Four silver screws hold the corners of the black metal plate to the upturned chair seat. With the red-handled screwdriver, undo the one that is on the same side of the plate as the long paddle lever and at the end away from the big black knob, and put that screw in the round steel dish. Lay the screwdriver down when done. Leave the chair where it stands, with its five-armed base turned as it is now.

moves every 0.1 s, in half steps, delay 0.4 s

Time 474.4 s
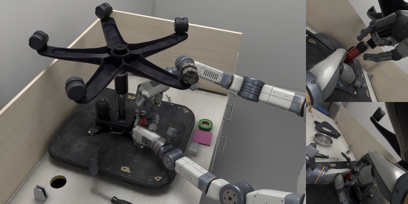C539 R499703481472594484418467453019t515522625i515569626m507543574r490540566l478539559e594687501 L498720497496501600600508504031t515506624i520460565m503460564r490462559l479462554e569712403

Rt500506500
Ri500494500
Rt500503499i500495499
Rt500509497i501489496m500500499r500501498l500501499
Rt501516495i503483494m500500497r500500497l500500497
Rt501520494i503481493l501500497
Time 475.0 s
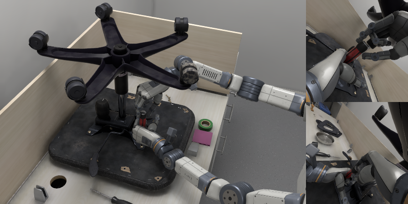C539 R499703481473595484418469452012t515527625i515566626m507543574r490540566l479539560e593686500 L498720497496501600600508504031t515506624i520460565m503460564r490462559l479462554e569712403

Rm500500497r500500497l501500497
Rt501520494i503480493m500500497r500500497l501501497
Rm500500497
Rm500500497r500500497l500500498
R500502500m500500497l500500498
R500504500
Rm500500497r500501497l500501498
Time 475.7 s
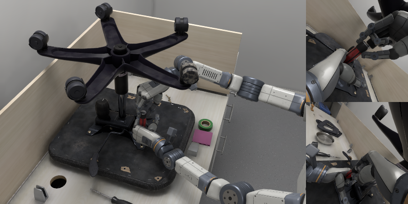C539 R499704481473595484418469452010t516529624i515564625m507544569r490540561l479540555e593686500 L498720498496501600600508504031t515506624i520460565m503460564r490462559l479462554e569712404

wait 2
Rt501519494m500501498r500501499l500501499 Li500502503m500500506r500501504l501501504
Lm501500507
Li501501504m501500507r500502504
Rr499501499 Li500501504m501501505r501502503l502501503
Li500502503m500503502r501502503
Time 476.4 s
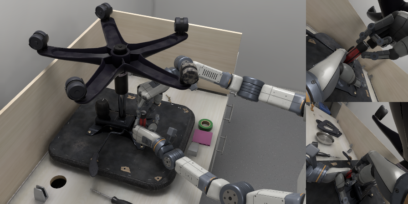C539 R499704481473595484418469452010t516529624i515564625m507544564r490541557l479541552e593686500 L498720498496501600600508504031t515506624i520461565m503460565r490462559l479463555e569711403

Lm500504501r500502503l502502502
Li499502502m500504501r500502502l501502502
Li499502502m501502501r500502502l501501502
Li500502503m501501501
Li500502503l501500501
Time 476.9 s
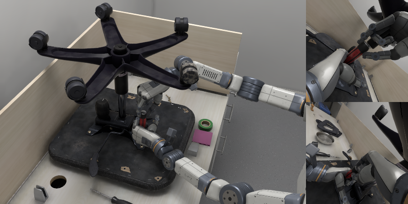C539 R499704481473595484418469452010t516529624i515564625m507545563r490542556l478542551e593686500 L498720497496501600600508504028t515506624i520464571m504463573r491465565l480465560e569712403

Li500501503
hold
hold
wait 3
Le493496494
hold
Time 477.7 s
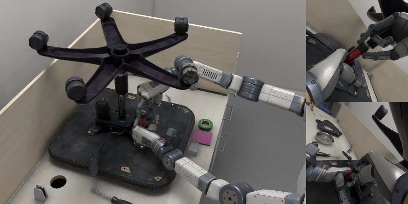C539 R499704481473595484418469452010t516529624i515564625m507545563r490542556l478542551e593686500 L498720497496501600600508504025t515506624i520466576m505465574r491467568l481466562e569712403

Le491492494
hold
Le491492496
hold
Le491488496
hold
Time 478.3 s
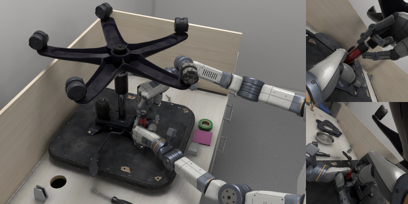C539 R499704481473595484418469452010t516529624i515564625m507545563r490542556l478542551e593686500 L498720497496501600600508504025t515506624i520466576m505465574r491467568l481466562e568711402

Le491486496
L500500500
Le490486498
hold
Rt500519494r500501500 Le491482502
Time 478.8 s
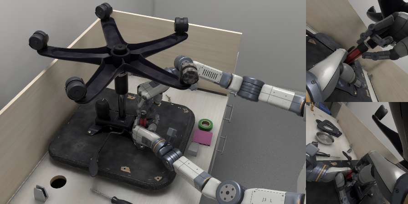C539 R499704481473595484418469452010t516529624i515564625m507545563r490542556l478542551e593686500 L498720497496501600600508504025t515506624i520466576m505465574r491467568l481466562e565708401

L500500502e491478504
Le491480504
R498502500 Le493482504
L498498500500496498500
L494492499503490497500
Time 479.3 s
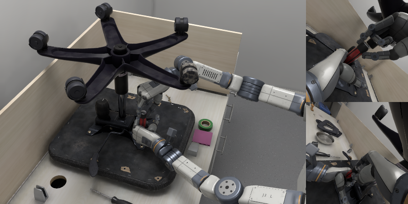C539 R499704481473595484418469452010t515529624i515564625m507545563r490542556l478542551e593686500 L498720497496501600600508504025t515506624i520466576m505465574r491467568l481466562e563703401

L492490498503484497500
L493490496501482496500
L493490496501482494500
L492490498501482494500
L492490498501482496500
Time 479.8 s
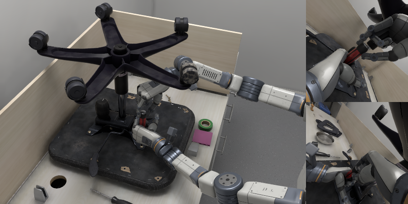C539 R499704481473595484418469452010t514529624i515564625m507545563r490543556l478542551e593686500 L497719497493500600600507507025t515506624i520466576m505465574r491467568l481466562e562701401

L492490498501484496500
L494492499501488496500
hold
L498500500500498500500
hold
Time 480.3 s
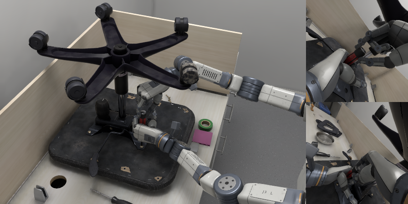C539 R499704481473595484418469452010t514529624i515564625m507545563r490543556l478542551e593686500 L495716496476499597597502524025t515506624i520466576m505465574r491467568l481466562e562703401

hold
Li500499497m500499496r500499496l500499498
hold
Li500499496m500498496
Li500498497r499499498l501499499
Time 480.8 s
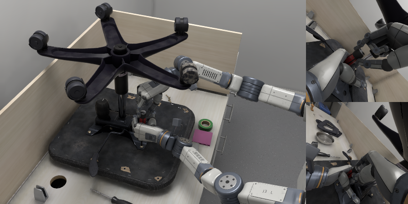C539 R499704481473595484418469452010t514529624i515564625m507545563r490543556l478542551e593686500 L494715496471499596596501529025t515506624i520466576m505465574r491467568l481467562e563703402

L499500498i500498497r499498497l501499499
hold
Lm500500499l502500499
Lr499499498l502500500
hold
Ll501500501
Rt502519494 Lm501499500
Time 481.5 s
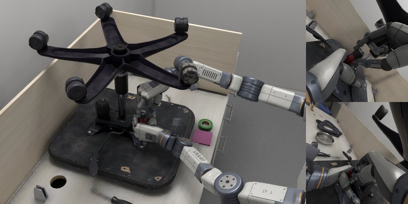C539 R499704481473595484418469452010t514529624i515564625m507545563r490543556l478542551e593686500 L494715496471499596596500529027t515506624i520464570m505463569r491465563l480465560e563703402

Lr499500498
Li500499498m501500502r500501504l501501504
Lm500501503r500500506
Lm499502503r500500506
Li501498497r500501504l502500503
Lm500500499r500502502
hold
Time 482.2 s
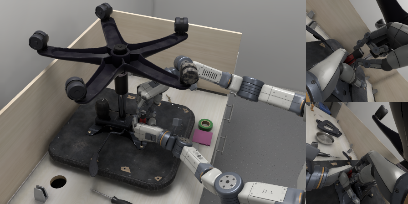C539 R499704481473595484418469452010t515529624i515564625m507545563r490543556l478542551e593686500 L494715496470499596596500530028t515506624i520463570m506463570r490466566l480467562e563703402

Li501499497
Lr500501500
hold
Li499499497
hold
Li498499498
hold
Li499501500
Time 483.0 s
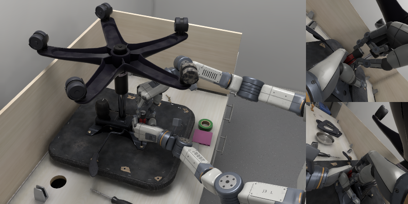C539 R499704481473595484418469452010t515529624i515564625m507545563r490543556l478542551e593686500 L494715496471499596596501529027t515506624i521462568m506464571r491468571l481467566e563703402

Li500502502
Li501502502
Li501502503
Li502501501
Lm499500499
Li500499498
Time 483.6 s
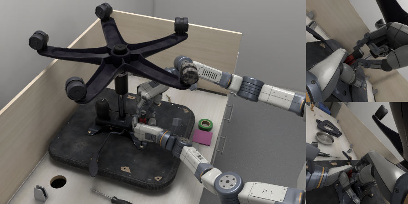C539 R499704481473595484418469452010t515529624i515564625m507545563r490543556l478542551e593686500 L494715496470499596596501530027t515506624i519464570m506464571r491468571l481467566e563703402

Rt503519494
Li498498498m500500499
Li498498498
Li498497497m501499499
hold
Li500499498m501500500
Li502500499
L498502500i502502500m500501501
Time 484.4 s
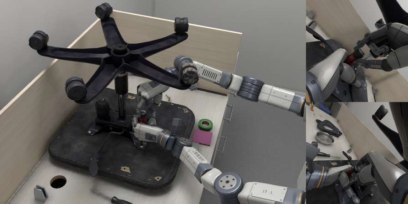C539 R499704481473595484418469452010t515530624i515564625m507545563r490543556l478542551e593686500 L494715496471500596596501529028t515506624i518463569m506463569r491468571l481467566e563703402

R498502501 L500500500i502502500
Li502503500
L500500500i501502500
Li500501500
Li498498500
Li498496500
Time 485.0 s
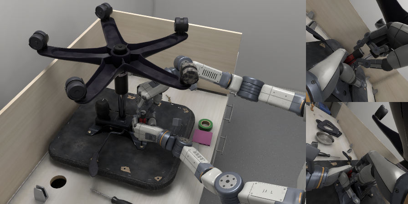C539 R499704481473595484418469452010t516530624i515564625m507545563r490543556l478542551e593686500 L494715496470500596596501530027t515506624i520464570m506464570r491468571l481467566e563703402

Li498496500
Li499496500
R500502500 Li499498499
Li500500498
R500500500 L500500500i501503497
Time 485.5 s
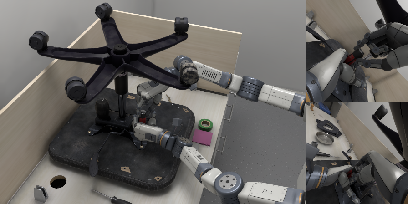C539 R499704481473595484418469452010t516530624i515564625m507545563r490543556l478542551e593686500 L494715496471499596596501529027t515506624i519463570m506464570r491468571l481467566e563703402

Li502504497
R498502500 Li502505497
Li502504498
Li501502499
Li500498501
Li499495502
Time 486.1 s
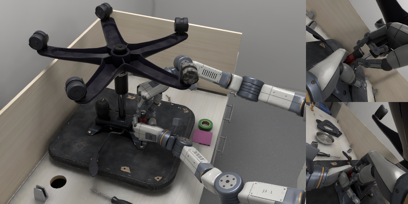C539 R499704481473595484418469452010t516530624i515564625m507545563r490543556l478542551e593686500 L494715496471499596596501529027t515506624i519464569m506464570r491468571l481467566e563703402

Li498495502
Li498495502
Rt501510497i502490497m500500501r500500501l500500501 Li499496501
Rt500498500i500502500m500500502 Li499498500
Rt500495500i500505500m500500503r500499502l500499502 Li500501498
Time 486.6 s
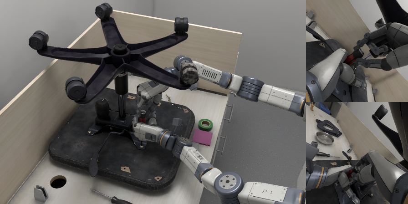C539 R499704481473595484418469452010t516530624i515564625m507545563r490543556l478542551e593686500 L494715496471499596596501529026t515506624i520464570m506464570r491468571l481467566e563703402

Rr500499502l501499502 Li501504497
Rm500500502r500499502l501499502 Li502505498
R500500500m500500502r500500502 Li502505498
Rr500500502l500500501 Li502505498
Rt500505499i500495499m500500502l500500501 Li501502499
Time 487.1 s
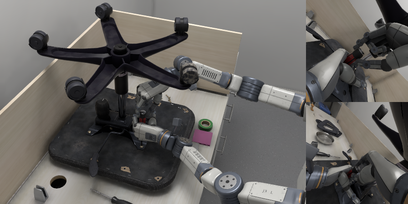C539 R499704481473595484418469452014t516526624i515567625m507545565r490542558l478541553e593686500 L494715496471499596596501529028t515506624i519461571m506464570r491468571l481467566e563703402

R500502500t500512498i501488498 Li499498500
Rt501518497i502483497r500500501l501500501 Li498496501
Rt498517496i503484496
R500502500t497516496m500500501 Li499496502
Ri503484495 Li500496502
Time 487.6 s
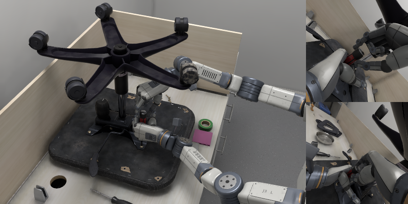C539 R499704481473595484418469452013t516527624i515565625m507544568r490542561l478540555e593686500 L494715496471499596596501529025t515506624i521467568m506464570r491468571l481467566e563703402

Rt498516496i503484495
R500504502t499517496i504483495r500500501l500500501 Li500499500
Rt499518496i504483495 Li500502498
Rt499518496i503482494 Li501504497
Ri501482495 Li501505497
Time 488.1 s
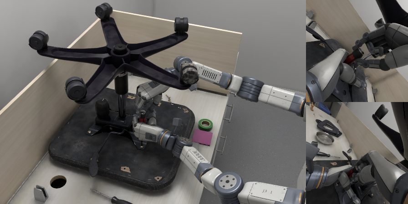C539 R499704481473595484418469452010t512530624i517564625m507544569r490542561l479540555e593686500 L494715496471499596596501529028t515506624i519462571m506464570r491468571l481467566e563703402

Rt502516497i499483495 Li501505497
Rt497501501i502498500 Li500501500
R500502498t496498501i504502500 Li499498501
Rt496497500i505504500m500500501 Li499495502
Rt499496500i501505500 Li499495502
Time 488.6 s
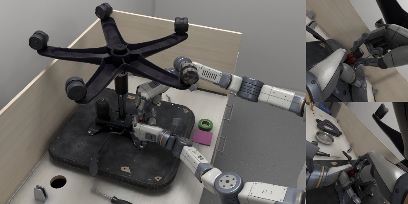C539 R499705481473595484418469452001t504536623i527558625m507544569r490542562l478540556e593687500 L494715496471499596596501529026t515506624i520466569m506464570r491468571l481467566e563703402

Rt505493500i495507500 Li500497501
R500500500t512492500i489507500 Li500501500
R500502500t514494500i486506500 Li501503499
Rt511499499i490500500 Li501504499
Rt506507498i496492498
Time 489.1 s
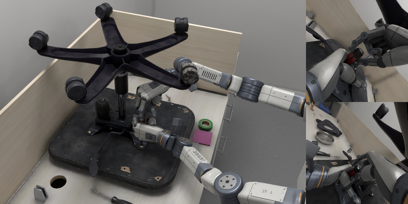C539 R499705481473595484418469452008t501531624i529563625m507544570r490542562l478540556e593687500 L494715496471499596596501529028t515506624i519461571m506464570r491468571l481467566e563703402

R500502500t503515497i501485497
Rt502517496i502483496 Li500499500
Rt498516496i502483496
R500502502t497516496
Rt497517496i504483495
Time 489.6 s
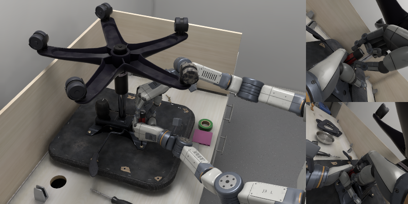C539 R499705481473595484418469452013t515527624i516566625m507544570r490542562l478540556e593687500 L494715496471499596596501529026t515506624i520465570m506464570r491468571l481467566e563703402

R500504500t498518496i504482495
Ri504482495 Li499499500
Rt500519496i503482494
Rt500519496i502482494
Rt501519497 Li499500498
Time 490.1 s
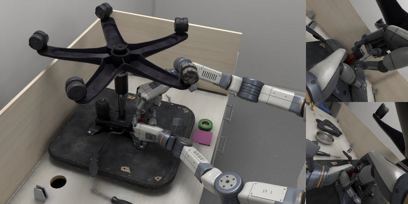C539 R499705481473595484418469452011t512529624i518565626m507544570r490542562l478540556e593687500 L494715496471499596596501529027t515506624i520464570m506464570r491468571l481467566e563703402

Rt503516497i498485495
Rt497499501i504501501 Li500501498
R498502500t495496500i505504501 Li501502499
Rt497495500i504505501 Li502502499
Rt502493500i498507500 Li502502500
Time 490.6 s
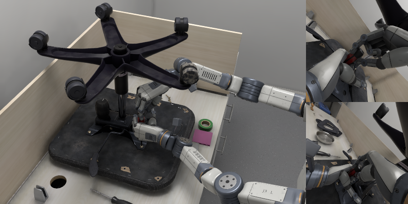C539 R499706481473595484418469452000t503537624i526557624m507544570r490542562l478540556e593687500 L494715496471499596596501529028t515506624i519463570m506464570r491468571l481467566e563703402

R500500500t509492500i491508500 Li502500501
Rt514493500i487507500 Li500499501
R500502500t513497500i489503500
Rt508504499i494496499 Li498499500
R500502500t504512497i499487497
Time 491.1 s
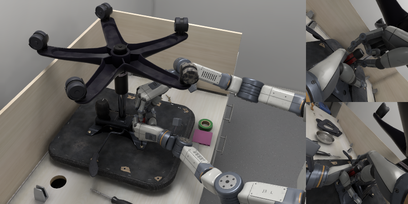C539 R499706481473595484418469452010t503529624i527565625m507544570r490542562l478540556e593687500 L494715496471499596596501529026t515506624i521465569m506464570r491468571l481467566e563703402

Rt502517496i501483496 Li499499500
R500502500t498516496i502482496
Rt498516496 Li500499501
Ri503483495
R500504500t499516496i504483495
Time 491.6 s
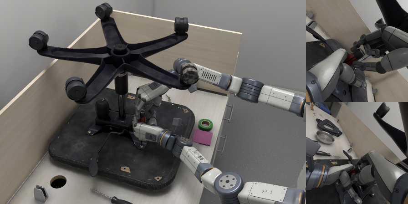C539 R499706481473595484418469452012t515528624i516566625m507544570r490542562l478540556e593687500 L494715496471499596596501529027t515506624i520464570m506464570r491468571l481467566e563703402

Rt498515496 Li501500498
R500504502t498515496i503485495 Li501501497m499499500
Rt498515496i502484495 Li501502495
Rt498516496 Li500502494
Lm500499499
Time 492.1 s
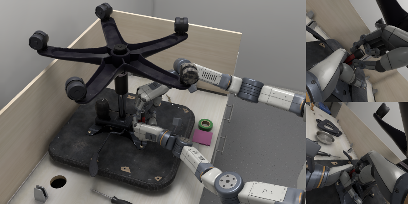C539 R499706481473595484418469452008t513531624i518563625m507544570r490542562l478540556e593688500 L494715496471499596596501529028t515506624i520463572m506464570r491468571l481467566e563703402

Rt494498500i502502500 Li499501495m501500499
Rt493493500i504509501 Li498500496
Rt493493500i504510501 Li498499497m501501500
R497502503t497495500i501507501 Li498498499m501502500
Rt504496500i496505500 Li500498501m500501500
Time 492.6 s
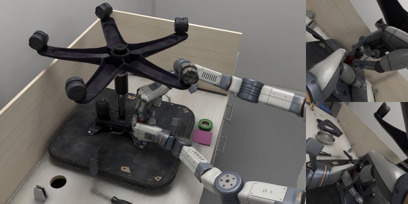C539 R499707481474595484418469452000t511536623i522555624m507544570r490542562l478540556e593688500 L493715496471499596596500529027t515506624i521464569m505463570r491468571l481467566e563702402

Rt509496500i492503500 Li501498503
Rt509498500i490502500 Li503498504
R500502500t506502500i494497500 Li502498505m500499500
Rt503510498i498490498 Li502500503
Rt502516497i501484497 Li501502500
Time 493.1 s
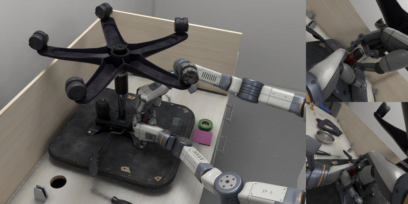C539 R499707481473595484418469452014t508527624i523567625m507544570r490542562l478540556e593688500 L494715496471499596596501529027t515506624i519463569m506464570r491468571l481467566e563702402

R500502500t498516496i502483496 Li500502497
Li499501497m499500500
Ri503485495
R500504500i503485495 Li498500497
Rt498514496i503485495 Li497500496
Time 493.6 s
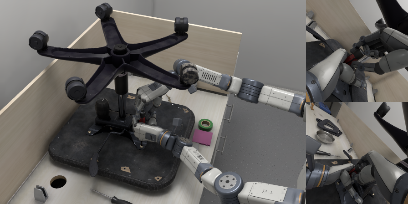C539 R499707481473595484418469452009t516530623i515564625m507544570r490542562l478540556e593688500 L494715496471499596596501529028t515506624i522463573m506464570r491468571l481467566e563703402

R500504502i503485495
Rt498515496 Li498500496
Li500501497m501500500
Ri502485495 Li503501498
Rt497500500i502500500 Li503500499
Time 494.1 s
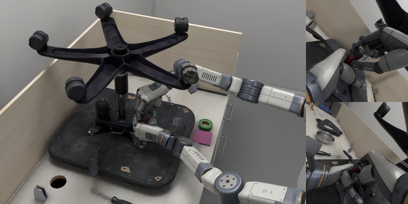C539 R499707481473595484418469452008t514530624i517563625m507544570r490542562l478540556e593688500 L494715496471499596596501529027t515506624i519464570m505464570r491468571l481467566e563702402

Rt496497500i502502500 Li503499500
Rt496495500i501504500 Li502499501
Rt497496500 Li501499501
Rt501497500i498502500 Li499499501
Rt504498500i496502500 Li498499500
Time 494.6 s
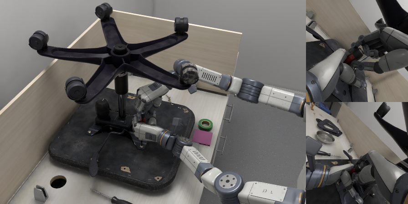C539 R499707481473595484418469452009t513530624i520564626m507544570r490542562l478540556e593688500 L494715496471500596596501529027t515506624i521464569m506464570r491468571l481467566e563702402

Rt506499500i495501500 Li498500499
Rt504501500i496499500 Li497501498
Rt503507499i499493499
Rt501514497i501486497 Li498502497
Rt501517496i502482495 Li500502497
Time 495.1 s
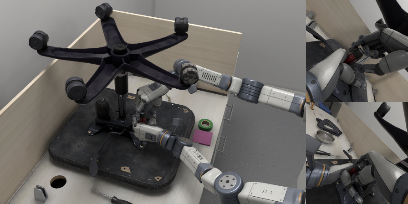C539 R499707481473595484418469452016t512525624i518568626m507544569r490542562l478540556e593688500 L494715496471499596596501529028t515506624i520463571m506464570r491468571l481467566e563703402

Rt498514496 Li502501498
Ri503484496 Li503500499
Li503498501
Rt498514496i503484495 Li503497502
Li501496502
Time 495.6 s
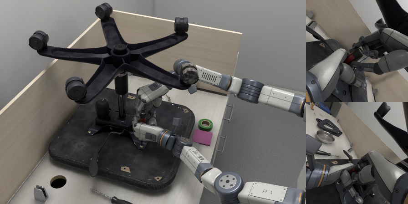C539 R499707481473595484418469452009t516530623i515565625m507544569r490542562l478540556e593688500 L494715496471500596596501529027t515506624i518465569m506464570r491468571l481467566e563703402

Rt498514496 Li499497502
Li498498500
Li498501499
Li497504497
Rt499498501i501501500 Li497504498m499500500
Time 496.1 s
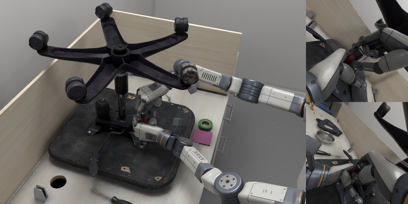C539 R499707481473595484418469452009t514530624i517564626m507544569r490542562l478540556e593688500 L494715496471499596596501529029t515506624i522461572m506464570r491468571l481467566e563703402

Rt498495501i501504500 Li498504498
Rt498495500 Li500503497
Rt500497500 Li503502497
Rt502498500i499501500 Li503499498m501500500
Rt503499500i498501500 Li503496501
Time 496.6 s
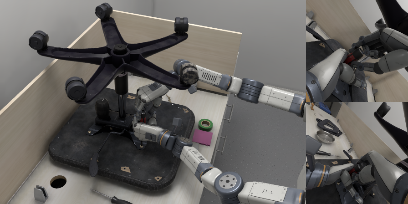C539 R499707481473595484418469452011t514529624i517565626m507544569r490542562l478540556e593688500 L494715496471499596596501529027t515506624i518464571m505464570r491468571l481467566e563703402

Ri497501500 Li502495502
Rt502504499i499496499 Li501495502
Rt501512498i500488498 Li500496502
Rt501517496i502482496 Li498498502
Rt497515496i502482495 Li498501501
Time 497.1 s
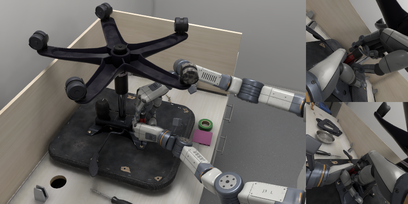C539 R499708481473595484418469452017t515525624i516569626m507545570r490542562l478540556e593688500 L494715496471499596596501529027t515506624i521464570m506464570r491468571l481467566e563703402

Rt498514496 Li497504499
Li497505498
Li498505498
Li500503498
Li502499499
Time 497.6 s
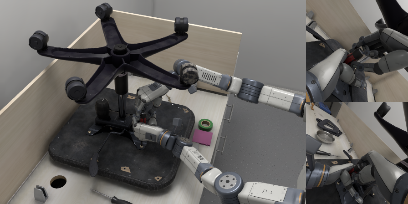C539 R499707481473595484418469452010t515530624i515565625m507544569r490542562l478540556e593688500 L494715496471499596596501529028t515506624i520461572m506464570r491468571l481467566e563703402

Ri503484495
Rt498514496 Li502497500
Li502496500
Rt502514497i502485496
Rt501507498i501492498 Li501497500
Rt500498500i500501500 Li499499499
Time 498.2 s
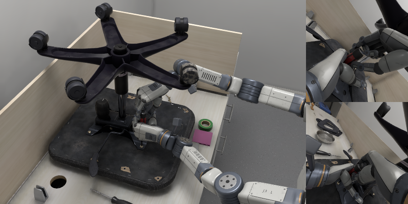C539 R499707481473595484418469452010t515530624i515565625m507544569r490542562l479540556e593688500 L494715496471499596596501529026t515506624i519465570m506464570r491468571l481467566e563703402

Rt499495500i500503500 Li498502498
Rt500495500 Li497504498
Li497505498
Rt501499500i499501500 Li498505498
Li500503499
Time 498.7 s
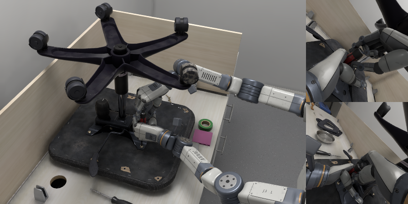C539 R499707481473595484418469452012t515529624i516567626m507544570r490542562l478540556e593688500 L494715496471499596596501529028t515506624i521461571m506464570r491468571l481467566e563703402

Li502499500
Rm499499504r500500502l500500501 Li502497501
Rl500500502
Rt500502501i500495500m499499504r500499503l500499503 Li501496502
Rt500503501i500498500 Li501495502
Rt500504500 Li501495502
